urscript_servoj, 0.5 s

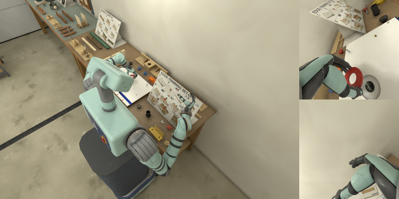R joints 11 15 -4 131 56 -57 110, 457 -108 364, 32 93 17, 93 -28 -25, 81, tips 13 -10 103, 18 89 104, 3 90 105. L joints 18 62 -15 68 123 -80 -51, 437 476 82, -1 0 -100, -56 83 1, 49, tips 13 -7 104, 18 -68 105, 4 -69 105. Torso joints 327. Base. Camera -133 -480 1182, 38 47 -80, 77 -63 0
servoj([0.1890, 0.2572, -0.0653, 2.2925, 0.9759, -0.9869, 1.9150]) # right
rq_move(0) # right
set_thumb([0.013, -0.010, 0.103]) # right
set_index([0.018, 0.089, 0.104]) # right
set_middle([0.003, 0.090, 0.105]) # right
servoj([0.3124, 1.0896, -0.2598, 1.1871, 2.1526, -1.3988, -0.8840]) # left
rq_move(101) # left
set_thumb([0.013, -0.007, 0.104]) # left
set_index([0.018, -0.068, 0.105]) # left
set_middle([0.004, -0.069, 0.105]) # left
set_torso([0.327])
set_base([0.000, 0.000, 0.0000])

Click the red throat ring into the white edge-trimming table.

servoj([0.1896, 0.2577, -0.0648, 2.2907, 0.9770, -0.9860, 1.9142]) # right
servoj([0.2414, 1.1195, -0.2246, 1.2253, 2.1740, -1.3855, -0.8952]) # left
rq_move(148) # left
set_thumb([0.013, -0.016, 0.104]) # left
set_index([0.017, -0.062, 0.105]) # left
set_middle([0.004, -0.066, 0.105]) # left
set_base([0.000, 0.000, -0.0001])
